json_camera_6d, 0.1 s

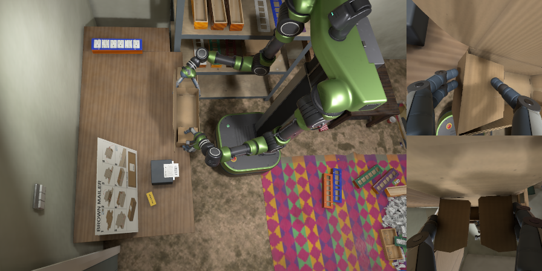R -96 -248 1691, -9 99 12, 98 6 20, 126, tips 0 -74 146, 12 73 147, -12 73 147. L -91 23 1557, -63 -4 78, 2 -100 -3, 59, tips 0 39 146, 12 -37 146, -12 -37 146. Base. Camera 2367, 13 -31 -94
{"right": {"position": [-0.096, -0.248, 1.691], "rotation": [-0.189, -0.136, 0.972, 0.978, 0.063, 0.199], "gripper": 0.126, "thumb": [0.000, -0.074, 0.146], "index": [0.012, 0.073, 0.147], "middle": [-0.012, 0.073, 0.147]}, "left": {"position": [-0.091, 0.023, 1.557], "rotation": [-0.777, 0.002, -0.629, 0.023, -0.999, -0.032], "gripper": 0.059, "thumb": [0.000, 0.039, 0.146], "index": [0.012, -0.037, 0.146], "middle": [-0.012, -0.037, 0.146]}, "base": [0.000, 0.000, 0.000]}

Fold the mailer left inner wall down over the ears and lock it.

{"right": {"position": [-0.096, -0.247, 1.690], "rotation": [-0.193, -0.138, 0.971, 0.977, 0.060, 0.203], "gripper": 0.115, "thumb": [0.000, -0.070, 0.147], "index": [0.012, 0.073, 0.147], "middle": [-0.012, 0.069, 0.148]}, "left": {"position": [-0.092, 0.024, 1.559], "rotation": [-0.780, -0.005, -0.626, 0.015, -1.000, -0.010], "gripper": 0.058, "thumb": [0.000, 0.038, 0.145], "index": [0.012, -0.037, 0.146], "middle": [-0.012, -0.036, 0.146]}, "base": [0.000, 0.000, 0.000]}
